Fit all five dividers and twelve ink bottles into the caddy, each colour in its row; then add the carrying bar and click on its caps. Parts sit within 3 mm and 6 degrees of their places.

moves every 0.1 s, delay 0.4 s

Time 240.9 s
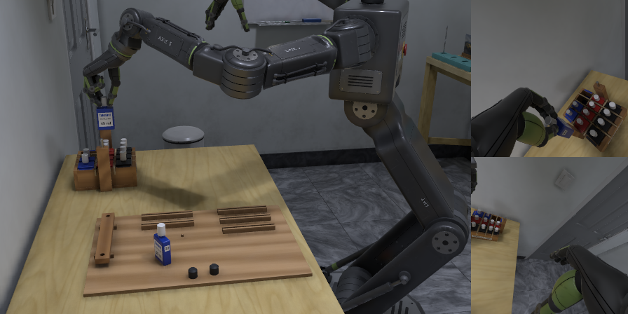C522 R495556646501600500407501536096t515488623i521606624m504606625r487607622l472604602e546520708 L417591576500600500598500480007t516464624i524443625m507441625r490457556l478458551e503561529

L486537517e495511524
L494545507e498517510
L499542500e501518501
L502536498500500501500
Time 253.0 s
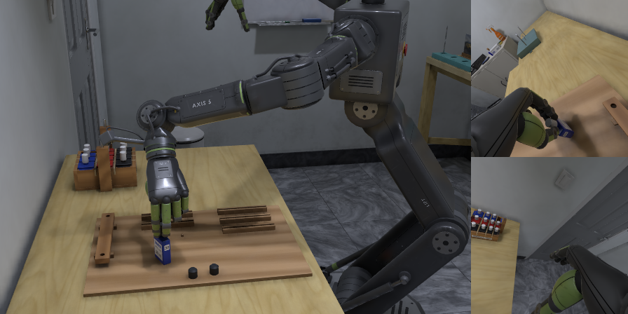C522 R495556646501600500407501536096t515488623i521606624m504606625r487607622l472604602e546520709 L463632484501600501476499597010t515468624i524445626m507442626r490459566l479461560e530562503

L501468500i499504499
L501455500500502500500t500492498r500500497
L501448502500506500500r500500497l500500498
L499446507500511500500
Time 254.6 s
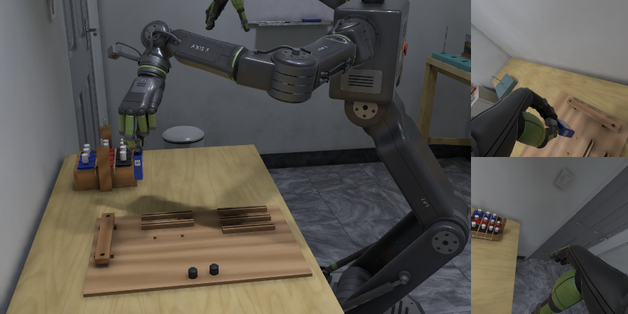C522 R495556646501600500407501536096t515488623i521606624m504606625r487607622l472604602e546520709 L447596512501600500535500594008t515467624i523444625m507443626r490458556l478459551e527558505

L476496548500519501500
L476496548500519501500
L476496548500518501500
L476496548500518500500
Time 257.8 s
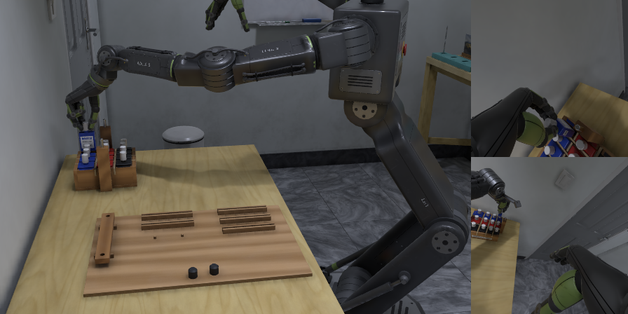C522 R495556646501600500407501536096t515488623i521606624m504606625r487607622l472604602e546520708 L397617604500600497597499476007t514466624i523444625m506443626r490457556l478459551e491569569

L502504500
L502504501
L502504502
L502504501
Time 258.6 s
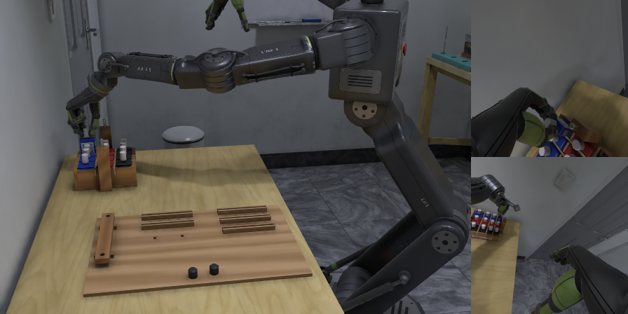C522 R495556646501600500407501536096t515488623i521606624m504606625r487607622l472604602e546520708 L396623604500600496597499476007t514466624i523444625m506443626r490457556l478459551e491571572

L503504501
L503504501
L502504500
L502503500
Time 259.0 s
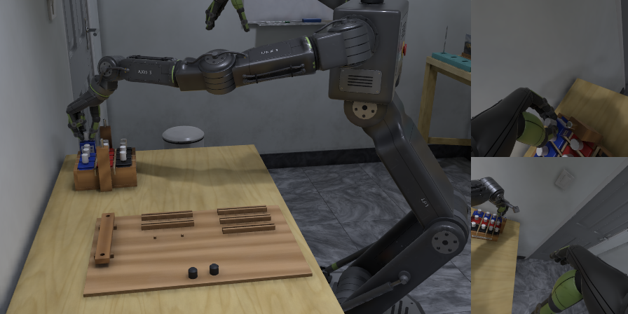C522 R495556646501600500407501536096t515488623i521606624m504606625r487607622l472604602e546520708 L396625604500600496597499476007t514466624i523444625m506443626r490457556l478459551e491571572

L503503501
L503504500
L503504500
L503504500
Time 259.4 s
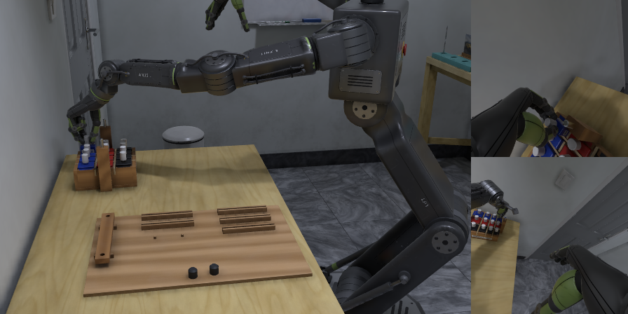C522 R495556646501600500407501536096t515488623i521606624m504606625r487607622l472604602e546520708 L396628604500600496597499476007t514466624i523444625m506443626r490457556l478459551e491572573

L502504501
L502503500
L503502500
hold
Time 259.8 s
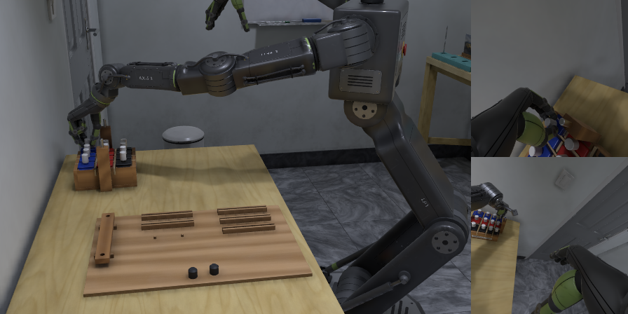C522 R495556646501600500407501536096t515488623i521606624m504606625r487607622l472604602e546520708 L397630604500600496597499476007t514466624i523444625m506443626r490457556l478459551e492573574

hold
hold
Lt500489496i500503499m500508496
Lt500494498i500502500m500504498
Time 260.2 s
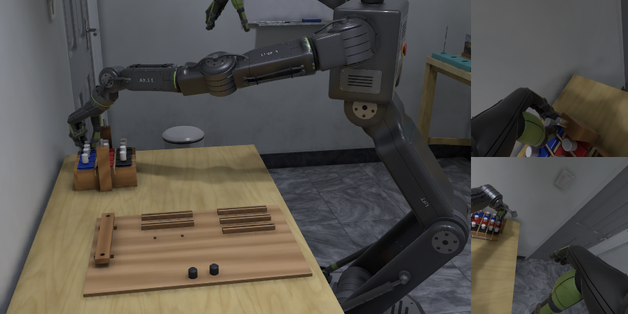C522 R495556646501600500407501536096t515488623i521606624m504606625r487607622l472604602e546520708 L397632604500600496597499476007t514466624i523445625m506443626r490457556l478459551e492574575

Lt500499500i500501500m500501500
Lt500502500i500498500m500498500
Lt500504500i500496500m500496500
Lt500505500i500493500m500493500r500501502l500501501
Li500492500m500493500r500503503l500501503
Lt500501500i500495500m500496500r500503505l500501503
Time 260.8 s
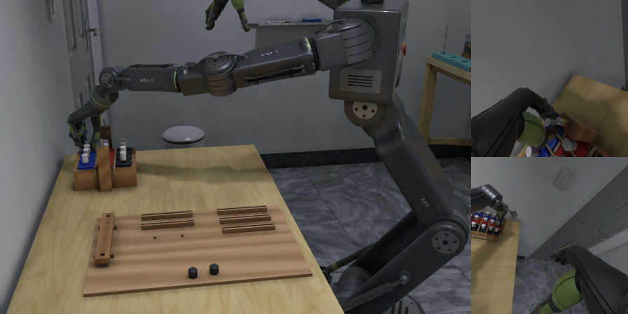C522 R495556646501600500407501536096t515488623i521606624m504606625r487607622l472604602e546520708 L396632604500600496597499476009t515467625i524444625m506442626r490457556l478459551e492574575

Lm500499500r500501506l501501506
L503491501r500500505
L503477501m500501500r500501503l500500503
L503462499500499500500r500500502l500500502e497485487
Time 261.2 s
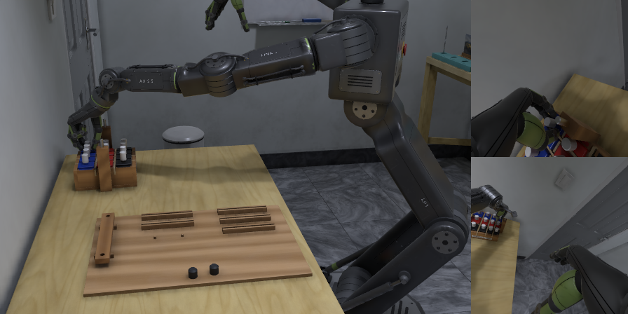C522 R495556646501600500407501536096t515488623i521606624m504606625r487607622l472604602e546520708 L396632604500600496597499476021t514472624i524437625m506435626r490459558l478460553e492574575

L504452495501498500500r500500502e497480482
L507452486501497500500t501510500i500489500m500490500
L512462472501495500500l500500501
L515476459500495500500i500491500
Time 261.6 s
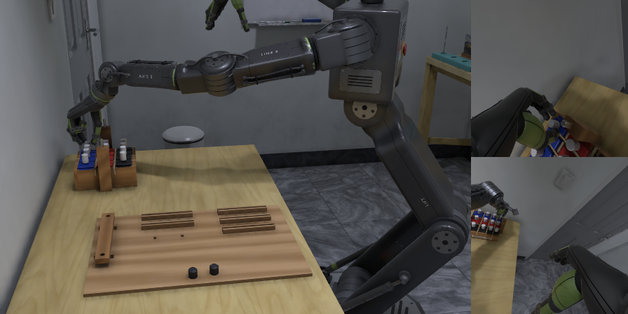C522 R495556646501600500407501536096t515488623i521606624m504606625r487607622l472604602e546520708 L397624604500600496597499476020t514471624i524436625m506435626r490460564l478460558e491571571

L517489452500495499500t500504500
L517497450501495499500
L517500449501496500500
L518500450501496500500
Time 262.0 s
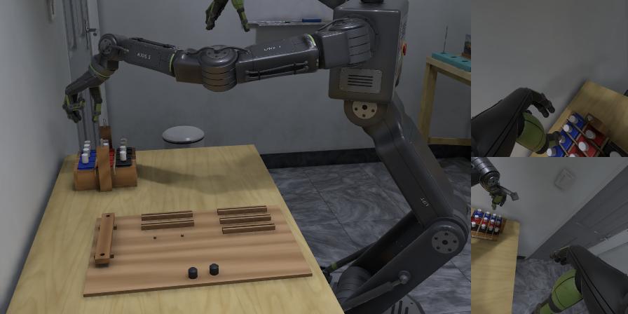C522 R495556646501600500407501536096t515488623i521606624m504606625r487607622l472604602e546520708 L400608592499600496598500483039t515480624i524426625m506426626r490460566l478461559e493567554

L518499450500496499500
L517499450500496499500e520495467
L517500450501496500500
L517500450501496500500
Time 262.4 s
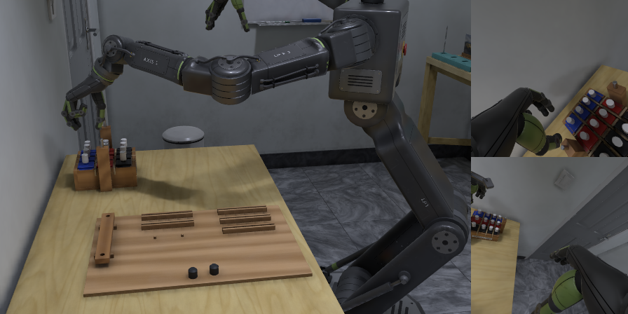C522 R495556646501600500407501536096t515488623i521606624m504606625r487607622l472604602e546520708 L407608573500600498599500489041t515481624i524425625m506425626r490460566l478460559e498568539

L518500450500496499500
L517499450500496500500
L517499450500495500500
L518499450501495500500
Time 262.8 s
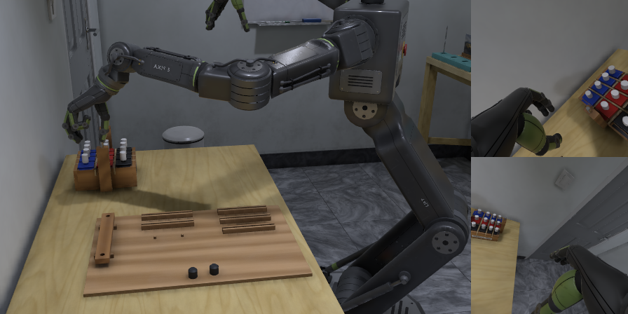C522 R495556646501600500407501536096t515488623i521606624m504606625r487607622l472604602e546520708 L414608550500600498600500495041t515481624i524425625m506425626r490460566l478460559e508567523

L517499451501496500500
L517504451500496500500
L516513453500495500500
L513524462500494500500
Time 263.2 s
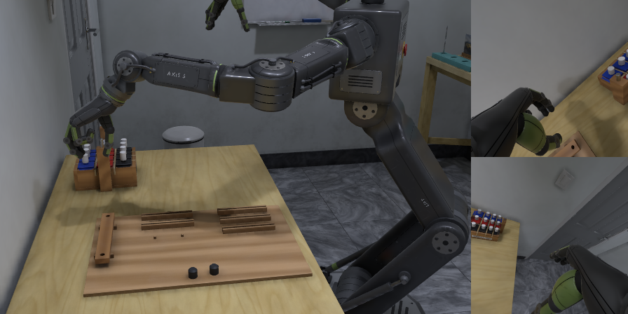C522 R495556646501600500407501536096t515488623i521606624m504606625r487607622l472604602e546520708 L421609528501600499600499502041t515481624i524425625m506425626r490460566l478460559e518565512

L509537475500494500500
L505543488501496500500
L502542496500498500500
L501535499
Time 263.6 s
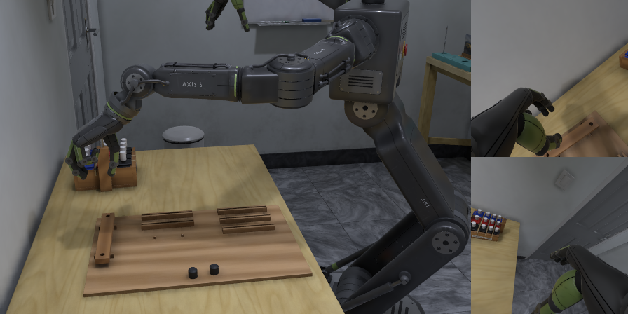C522 R495556646501600500407501536096t515488623i521606624m504606625r487607622l472604602e546520709 L428613507501600500600499509041t515481624i524425625m506425626r490460566l478460559e527562505

L501529501
L502521501500499500500
L502509501
hold
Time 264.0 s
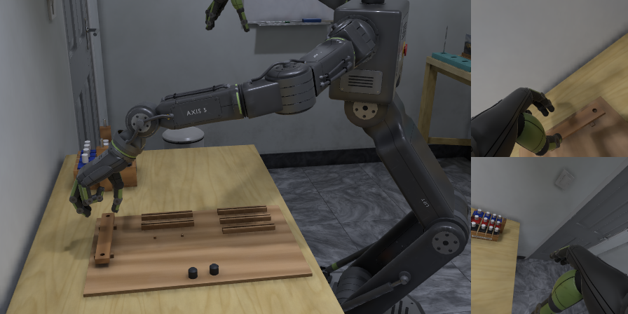C522 R495556646501600500407501536096t515488623i521606624m504606625r487607622l472604602e546520709 L429631502501600500599499514041t515481624i524425625m506425626r490460566l478460559e527565505

hold
L503504502500500501500
L504511502
L504514501499500501500
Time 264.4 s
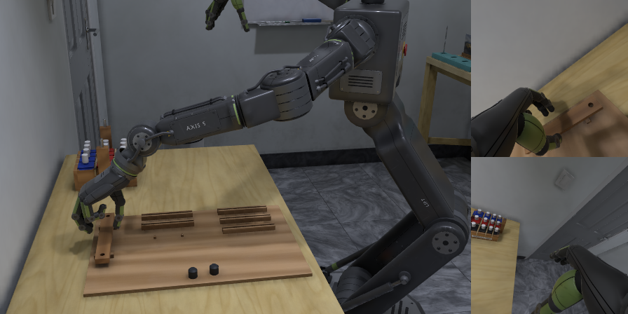C522 R495556646501600500407501536096t515488623i521606624m504606625r487607622l472604602e546520709 L429639502501600501599498515041t515481624i524425625m506425626r490460566l478460559e526568507

L502511501
L502506501
hold
L501498501
